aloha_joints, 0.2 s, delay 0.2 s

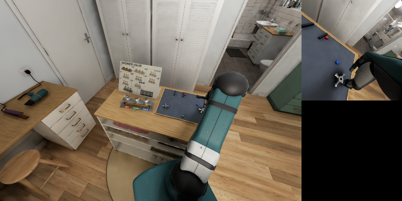R joints 47 41 98 4 -1, 477 -447 88, 0 0 -100, 69 -72 0, 18, tips 15 24 125, 15 70 125, 6 43 74. Torso joints 659. Base. Head -16 46. Camera -8 150 775, 68 -19 -71, -28 -96 0
[0.826, 0.719, 1.716, 0.073, -0.024, 0.18, 0.015, 0.024, 0.125, 0.015, 0.070, 0.125, 0.006, 0.043, 0.074, 0.659, 0.000, 0.000, 0.000, -0.283, 0.801]

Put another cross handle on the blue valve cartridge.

[0.849, 0.731, 1.699, 0.070, -0.031, 0.18, 0.015, 0.023, 0.125, 0.015, 0.070, 0.125, 0.006, 0.043, 0.074, 0.659, 0.000, 0.000, 0.000, -0.283, 0.801]
